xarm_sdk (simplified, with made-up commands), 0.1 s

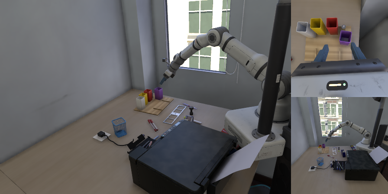R 754 395 180, 36 48 -80, 80 -60 1, 65. Base. Camera -758 722 785, 90 -11 -43, -16 -98 -9
arm.set_servo_cartesian([753.8, 394.9, 179.6, 179.1, -36.8, 53.9])
arm.set_gripper_position(499)
base.move(0.0, 0.0, 0.0)

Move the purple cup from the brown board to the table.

arm.set_servo_cartesian([799.4, 417.2, 171.3, 179.6, -37.9, 44.3])
base.move(-0.1, 0.0, 0.0)
